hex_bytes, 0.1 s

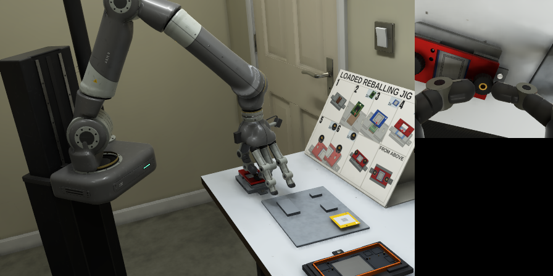R 74 596 1222, 0 100 0, 53 0 -85, 17, tips 0 -22 158, 30 109 169, 0 18 160, -30 108 169. Base. Camera 644, -4 35 93, 99 13 0

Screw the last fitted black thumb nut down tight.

7FB7F180080B7F7A8DFC7800800800800800800800800800800800800800800800
